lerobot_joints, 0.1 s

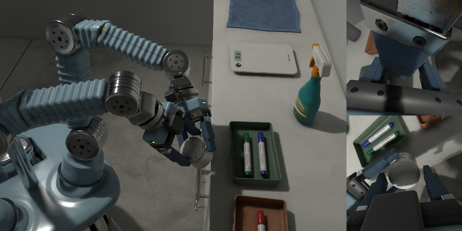R joints -73 46 -31 51 12 65 23, 437 297 114, 37 49 -79, 48 -83 -29, 72. L joints 40 -23 13 114 44 51 58, 444 326 83, 78 -34 -53, -63 -49 -60, 61. Torso joints 255. Camera 858 -101 796, -54 45 -71, 64 77 -1
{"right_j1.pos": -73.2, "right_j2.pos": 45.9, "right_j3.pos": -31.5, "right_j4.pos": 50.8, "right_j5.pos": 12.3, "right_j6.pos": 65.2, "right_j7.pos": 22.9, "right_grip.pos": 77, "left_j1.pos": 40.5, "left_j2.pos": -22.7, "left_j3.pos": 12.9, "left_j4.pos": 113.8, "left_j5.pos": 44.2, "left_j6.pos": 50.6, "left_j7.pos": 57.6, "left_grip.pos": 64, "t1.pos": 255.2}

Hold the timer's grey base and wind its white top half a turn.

{"right_j1.pos": -73.3, "right_j2.pos": 45.7, "right_j3.pos": -31.6, "right_j4.pos": 50.9, "right_j5.pos": 12.1, "right_j6.pos": 65.3, "right_j7.pos": 23.0, "right_grip.pos": 77, "left_j1.pos": 40.4, "left_j2.pos": -22.8, "left_j3.pos": 12.9, "left_j4.pos": 113.8, "left_j5.pos": 44.3, "left_j6.pos": 50.7, "left_j7.pos": 57.5, "left_grip.pos": 51, "t1.pos": 255.3}
